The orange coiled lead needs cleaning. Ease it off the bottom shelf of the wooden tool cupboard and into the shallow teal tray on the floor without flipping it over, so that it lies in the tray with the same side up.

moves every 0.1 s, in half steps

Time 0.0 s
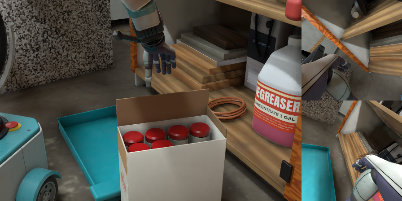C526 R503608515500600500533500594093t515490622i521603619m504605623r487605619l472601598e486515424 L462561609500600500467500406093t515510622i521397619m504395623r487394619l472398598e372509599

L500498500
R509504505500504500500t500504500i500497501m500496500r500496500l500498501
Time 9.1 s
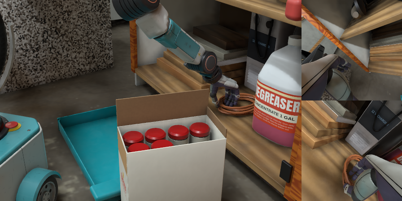C526 R563649553504600504585494552023t518531621i520573623m504566622r487566619l473571607e491548506 L462561609500600500467500406093t515510622i521397619m504395623r487394619l472398598e372509599

R498458484499502497500i501484497m500489496r500502500e472532412
R479460483t497526488i500487498m500489496
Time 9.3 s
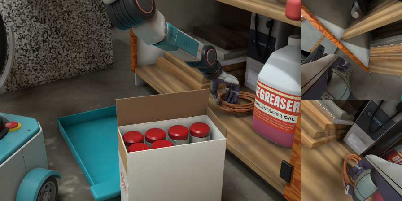C526 R562645551504600503586495552023t515532620i521573623m504568623r488571620l473570607e488552496 L462561609500600500467500406093t515510622i521397619m504395623r487394619l472398598e372509599

R468464483t500527487i500485497m500487494r501492498l500500501
R465472480t501524489i500487497r501490497
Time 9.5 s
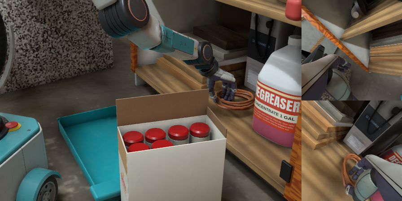C526 R558642549504600503585495552023t514532620i521573623m503568623r488571620l473570608e484555487 L462561609500600500467500406093t515510622i521397619m504395623r487394619l472398598e372509599

R470480482t502528487i500484497m501485494r501490497l499499500
R482490491t503532483i499482496m501484493r500490497l499503500
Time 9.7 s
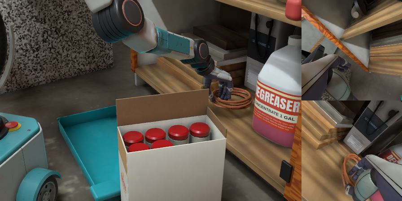C526 R555640547504600503585495552023t514532620i521572623m504567623r488570620l473569608e481556482 L462561609500600500467500406093t515510622i521397619m504395623r487394619l472398598e372509599

R494496498t504534482i499481496m501484493
Rr500491498l499502500
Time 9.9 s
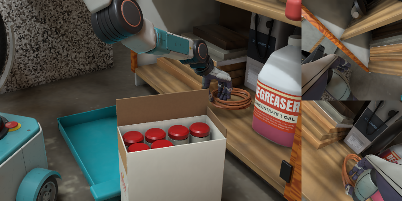C526 R554641547504600503585495552023t514532620i520572623m503567623r488569619l472572608e480556481 L462561609500600500467500406093t515510622i521397619m504395623r487394619l472398598e372509599

R500496500l500501500
R497496501
R482494497
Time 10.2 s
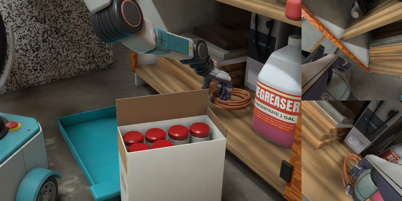C526 R554640547504600503585495552023t514532620i520572623m503567623r488569620l472572608e480556481 L462561609500600500467500406093t515510622i521397619m504395623r487394619l472398598e372509599

R462494492
R445494487
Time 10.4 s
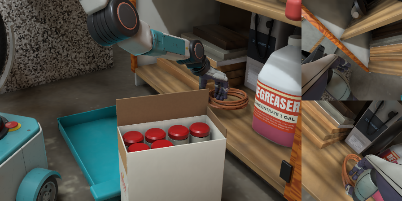C526 R550640546504600503585495552023t514532620i520572623m503567623r488569620l472572608e477558478 L462561609500600500467500406093t515510622i521397619m504395623r487394619l472398598e372509599

R434494483501500496500l499501500
R420492480
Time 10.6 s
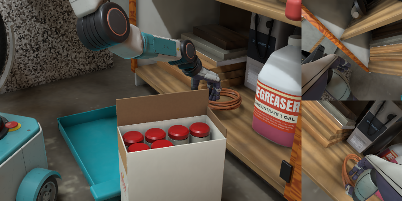C526 R543640544505600503585494552023t514532620i520572623m503567623r488569620l472572608e470560474 L462561609500600500467500406093t515510622i521397619m504395623r487394619l472398598e372509599

R410492478
R403494478
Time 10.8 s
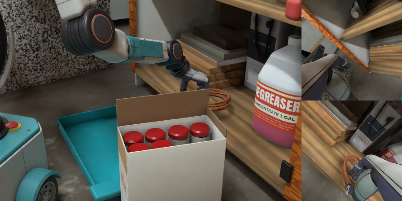C526 R533639542505600504585494552023t514532620i520572623m503567623r488569620l472572608e461561468 L462561609500600500467500406093t515510622i521397619m504395623r487394619l472398598e372509599

R403496478e432500453
R403496478e453490444
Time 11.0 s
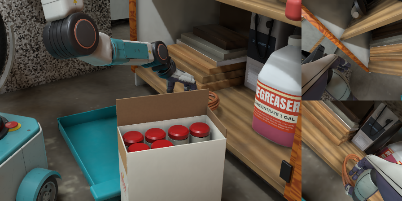C526 R522639539505600503585494552023t514532620i520572623m503567623r488569620l472572608e453561463 L462561609500600500467500406093t515510622i521397619m504395623r487394619l472398598e372509599

R402498477501500498500t504533483e464484443
R402504477e468482449
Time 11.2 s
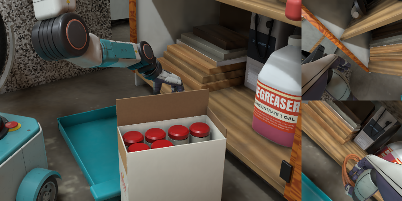C526 R511639537506600503585493552023t515532620i520572623m503567623r488569620l472572608e449560457 L462561609500600500467500406093t515510622i521397619m504395623r487394619l472398598e372509599

R403506478e472482455
R403510478e475484460
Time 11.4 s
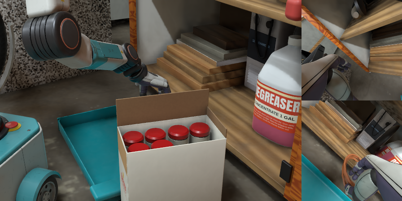C526 R500640534506600503585493552023t515532620i520572623m503567623r488569620l472572608e446558452 L462561609500600500467500406093t515510622i521397619m504395623r487394619l472398598e372509599

R403512478e479484466
R403518478e485486473
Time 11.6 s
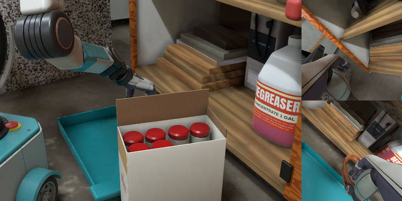C526 R489642531506600503585493552023t515532620i520572623m503567623r488569620l472572608e444556448 L462561609500600500467500406093t515510622i521397619m504395623r487394619l472398598e372509599

R408526478e490490481
R412538477501500498500e497496492
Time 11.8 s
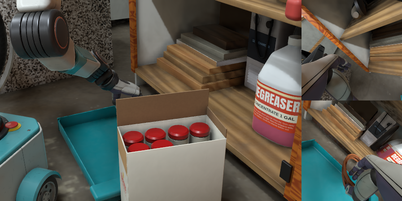C526 R479645529506600503585493552023t515532620i520572623m503567623r488569620l472572608e443555445 L462561609500600500467500406093t515510622i521397619m504395623r487394619l472398598e372509599

R417548481e500504506
R429560484e500512522
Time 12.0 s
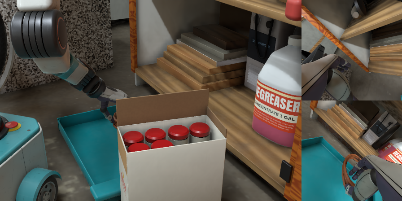C526 R470651527506600504585493552023t515532620i520572623m503567623r488569620l472572608e443555446 L462561609500600500467500406093t515510622i521397619m504395623r487394619l472398598e372509599

R440570488e510520536
R460570491e514522546
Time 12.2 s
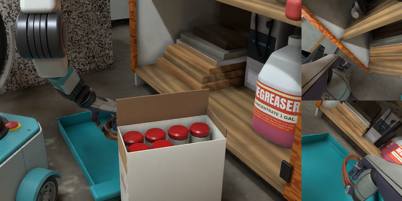C526 R463659525506600504585493552023t515532620i520572623m503567623r488569620l472572608e443557450 L462561609500600500467500406093t515510622i521397619m504395623r487394619l472398598e372509599

R479564494501500498500e513522550
R488552498e514518546
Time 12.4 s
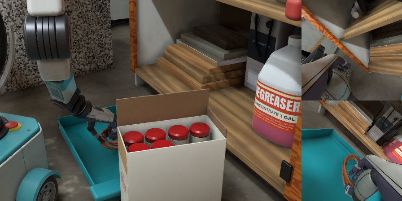C526 R460666525507600504585492552023t515532620i520572623m503567623r488569620l472572608e445559456 L462561609500600500467500406093t515510622i521397619m504395623r487394619l472398598e372509599

R494542498e507516539
R500526500t503532484m502484493
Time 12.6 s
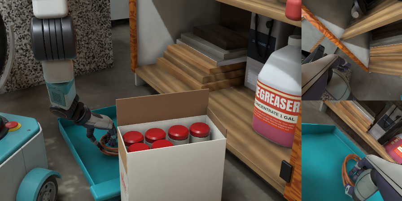C526 R460672524507600504585492552023t515532620i520572623m503567623r488569620l472572608e446561460 L462561609500600500467500406093t515510622i521397619m504395623r487394619l472398598e372509599

R498514499
hold
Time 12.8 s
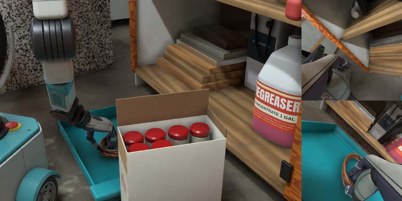C526 R460673525507600504585492552023t515531621i520571623m504567623r488568619l472572608e445562462 L462561609500600500467500406093t515510622i521397619m504395623r487394619l472398598e372509599

R501502498t503534483i501483496m500485494l499501500
hold
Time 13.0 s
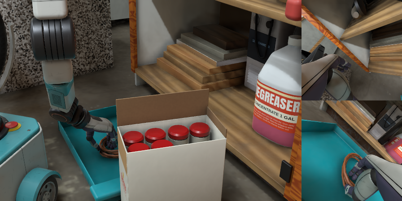C526 R459673524508600504585491552023t515531621i520571623m505566623r488568619l472572608e445562462 L462561609500600500467500406093t515510622i521397619m504395623r487394619l472398598e372509599

hold
R501504498t502520492i499491498m500492497r500496499
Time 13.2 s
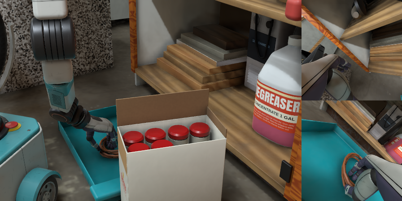C526 R460673524508600503585491552023t515531621i522570623m504566623r488568619l473573608e445562462 L462561609500600500467500406093t515510622i521397619m504395623r487394619l472398598e372509599

R500506500t500502500i499499500m500499500r500499500l499500500
Rt500499500i500501500m501501500r500501500l500501500
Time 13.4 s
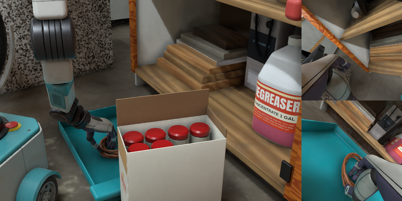C526 R460674525509600504585491552024t515530621i521571623m504566623r488568619l473573608e445562463 L462561609500600500467500406093t515510622i521397619m504395623r487394619l472398598e372509599

Ri500501500m501501500
Rt500500499i500501500r500501500l500501500
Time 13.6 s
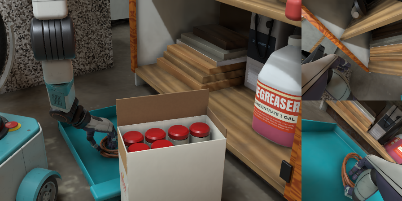C526 R460674525509600504585491552027t515529621i521573623m505568623r488570620l473573608e445562463 L462561609500600500467500406093t515510622i521397619m504395623r487394619l472398598e372509599

Rt500499500i500501500m500501500r500501500l499502500
Rt500496500i500504500m500504499r500504500l499505499
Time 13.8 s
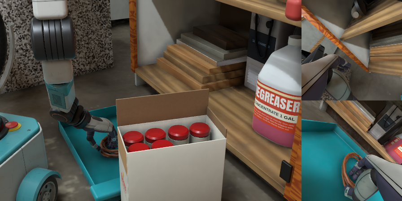C526 R460674525509600504585491552028t515528621i521573623m505569623r488571620l473575608e445562463 L462561609500600500467500406093t515510622i521397619m504395623r487394619l472398598e372509599

Rt500490500i500509500m500509499r499508499l500506499
R499504497t500487500i500511500m500513499r499510499l499511497
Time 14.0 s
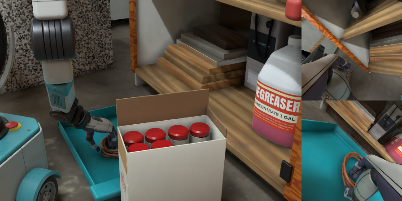C526 R460674525508600504585491552033t515526621i521576623m505572623r488574620l473577607e445562463 L462561609500600500467500406093t515510622i521397619m504395623r487394619l472398598e372509599

R501502498t500487501i500512500m500512500r499512499l498516495
R500490500t500488500i500511499m499510500r500510500l499515495
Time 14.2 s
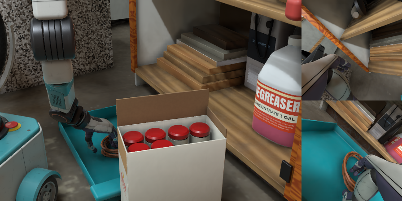C526 R459674524508600504585491551053t515516621i521586623m505582622r487582619l472586605e445562463 L462561609500600500467500406093t515510622i521397619m504395623r487394619l472398598e372509599

R500472500t500492500l500511496
R500454500t500495500i500502499r500502501l500501499
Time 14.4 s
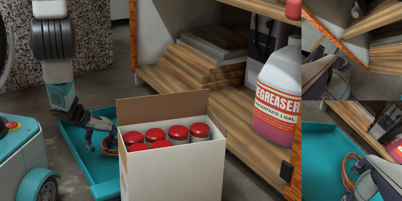C526 R459671524507600504585492552065t515509621i521592622m504587622r487588619l472595602e446561460 L462561609500600500467500406093t515510622i521397619m504395623r487394619l472398598e372509599

R500440500i500499500l500497501
R500424500i500498500l500496502
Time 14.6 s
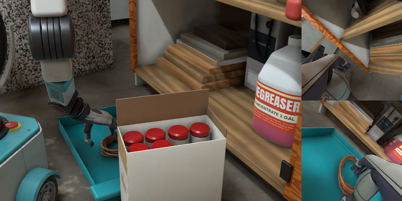C526 R459665524507600504585492552067t515508622i521591622m504588622r487588620l472593602e446559454 L462561609500600500467500406093t515510622i521397619m504395623r487394619l472398598e372509599

R501414498i500498501e519472445
R500414500i500497501l500497501e521472450
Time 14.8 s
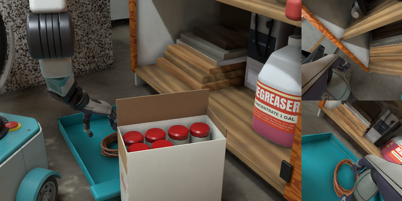C526 R460655524507600504585492552067t515507622i521590622m504588622r487588620l472592603e448556448 L462561609500600500467500406093t515510622i521397619m504395623r487394619l472398598e372509599

R500420500l500497501e516474459
R500434500
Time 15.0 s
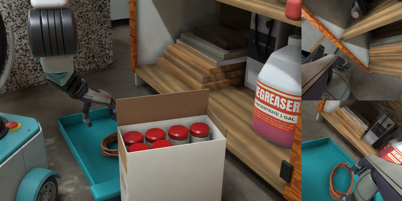C526 R459646524507600504585492552066t515507622i521588623m504588622r487588620l472590604e450553443 L462561609500600500467500406093t515510622i521397619m504395623r487394619l472398598e372509599

R500450500
R500472500
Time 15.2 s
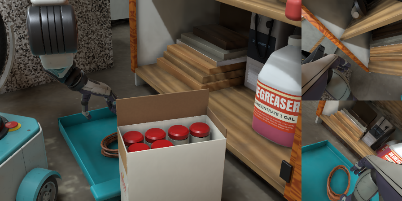C526 R459641524507600504585492552066t515507622i521588623m504588622r487588620l472589604e451551441 L462561609500600500467500406093t515510622i521397619m504395623r487394619l472398598e372509599

hold
hold
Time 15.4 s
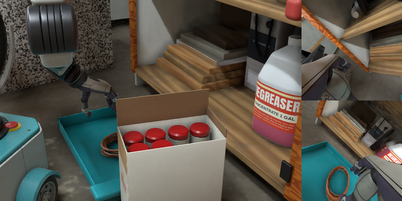C526 R459639524507600504585492552065t515507622i521588623m504588622r487588620l472589604e451551440 L462561609500600500467500406093t515510622i521397619m504395623r487394619l472398598e372509599

R500500500
hold
